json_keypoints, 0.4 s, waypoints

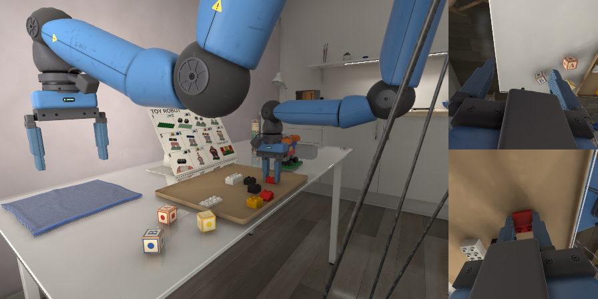R 445 -192 22, 0 0 -100, -98 -17 0, 30. L 509 373 183, 0 0 -100, 0 -100 0, 94. Base. Camera -17 484 276, 70 -69 -19, -70 -71 -3
{"right": {"points": [445.4, -191.8, 142.5, 470.3, -187.2, 22.5, 420.7, -195.9, 22.4]}, "left": {"points": [508.6, 372.5, 302.6, 508.6, 315.5, 182.6, 508.6, 429.5, 182.6]}, "base": [0.0, 0.0, 0.000]}

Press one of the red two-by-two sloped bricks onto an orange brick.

{"right": {"points": [453.3, -213.3, 193.9, 463.9, -211.2, 73.9, 442.9, -214.9, 73.9]}, "left": {"points": [508.6, 372.5, 302.7, 508.6, 315.5, 182.7, 508.6, 429.5, 182.7]}}
